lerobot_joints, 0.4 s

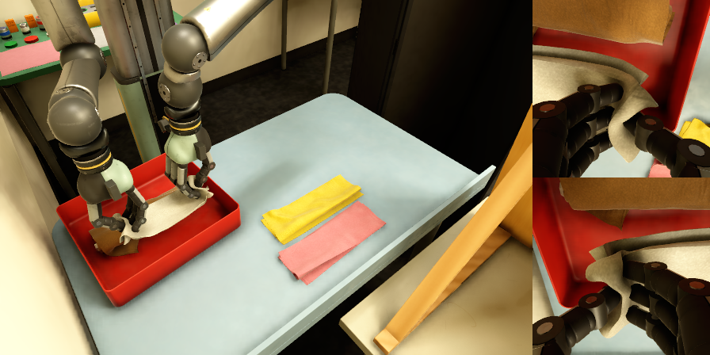R joints -4 -5 17 111 -11 -99 -101, 444 -305 140, 11 0 -99, -7 100 0, 6, tips 0 -10 143, 23 9 146, 0 14 147, -23 10 146. L joints 68 -9 -101 70 -70 -20 81, 439 -145 141, 5 -9 -100, -7 99 -9, 3, tips 0 10 144, 23 -8 146, 0 -11 147, -23 -8 146. Torso joints 918. Base. Camera 984 -343 714, -58 41 -70, 60 80 -2
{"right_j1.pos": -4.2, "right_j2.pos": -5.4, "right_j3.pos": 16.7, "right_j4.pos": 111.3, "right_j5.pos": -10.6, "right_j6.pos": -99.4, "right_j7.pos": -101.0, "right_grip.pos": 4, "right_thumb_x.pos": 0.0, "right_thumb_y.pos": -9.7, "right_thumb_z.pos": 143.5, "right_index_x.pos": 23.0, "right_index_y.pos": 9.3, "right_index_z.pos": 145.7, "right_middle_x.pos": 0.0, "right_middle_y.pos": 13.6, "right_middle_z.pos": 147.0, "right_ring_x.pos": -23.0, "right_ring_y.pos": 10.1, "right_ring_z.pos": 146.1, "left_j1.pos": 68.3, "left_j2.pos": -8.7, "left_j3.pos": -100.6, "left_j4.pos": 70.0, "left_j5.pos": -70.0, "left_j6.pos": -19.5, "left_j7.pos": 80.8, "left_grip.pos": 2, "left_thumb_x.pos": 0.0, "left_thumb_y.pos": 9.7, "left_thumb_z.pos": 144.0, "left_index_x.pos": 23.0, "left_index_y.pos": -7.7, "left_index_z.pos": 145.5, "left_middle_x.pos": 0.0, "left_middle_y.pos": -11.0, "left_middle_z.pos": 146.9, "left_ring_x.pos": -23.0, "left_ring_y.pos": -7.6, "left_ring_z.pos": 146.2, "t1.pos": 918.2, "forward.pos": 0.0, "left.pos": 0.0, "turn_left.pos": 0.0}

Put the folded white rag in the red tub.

{"right_j1.pos": -2.9, "right_j2.pos": -2.6, "right_j3.pos": 15.0, "right_j4.pos": 101.9, "right_j5.pos": -10.5, "right_j6.pos": -95.7, "right_j7.pos": -98.3, "right_grip.pos": 0, "right_thumb_x.pos": 0.0, "right_thumb_y.pos": -6.2, "right_thumb_z.pos": 142.1, "right_index_x.pos": 23.0, "right_index_y.pos": 8.0, "right_index_z.pos": 144.9, "right_middle_x.pos": 0.0, "right_middle_y.pos": 9.0, "right_middle_z.pos": 145.6, "right_ring_x.pos": -23.0, "right_ring_y.pos": 8.8, "right_ring_z.pos": 145.4, "left_j1.pos": 64.2, "left_j2.pos": -12.1, "left_j3.pos": -103.6, "left_j4.pos": 59.1, "left_j5.pos": -65.2, "left_j6.pos": -17.6, "left_j7.pos": 73.9, "left_grip.pos": 0, "left_thumb_x.pos": 0.0, "left_thumb_y.pos": 6.1, "left_thumb_z.pos": 142.8, "left_index_x.pos": 23.0, "left_index_y.pos": -6.7, "left_index_z.pos": 145.1, "left_middle_x.pos": 0.0, "left_middle_y.pos": -6.9, "left_middle_z.pos": 145.6, "left_ring_x.pos": -23.0, "left_ring_y.pos": -6.5, "left_ring_z.pos": 145.0, "t1.pos": 918.2, "forward.pos": 0.0, "left.pos": 0.0, "turn_left.pos": 0.0}
